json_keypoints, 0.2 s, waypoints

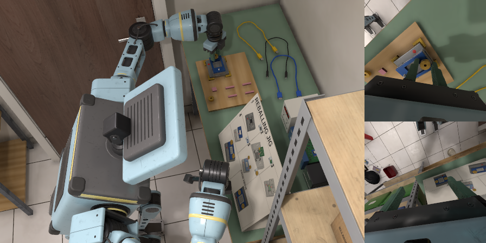R 409 -140 1098, 0 0 -100, 0 100 0, 110. L 447 625 916, 1 -1 -100, 62 78 0, 32. Base. Camera 397 -621 2363, -6 53 -85, 100 -2 -9
{"right": {"points": [408.9, -139.9, 1218.1, 408.9, -204.9, 1098.0, 408.9, -74.9, 1098.1]}, "left": {"points": [445.1, 625.9, 1035.8, 462.6, 645.0, 915.8, 430.5, 604.8, 915.8]}, "base": [0.0, 0.0, 0.000]}

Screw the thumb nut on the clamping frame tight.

{"right": {"points": [408.7, -139.9, 1218.2, 408.8, -204.8, 1098.1, 408.8, -74.8, 1098.2]}, "left": {"points": [444.6, 625.6, 1035.4, 438.9, 649.4, 915.1, 453.0, 599.9, 915.7]}}
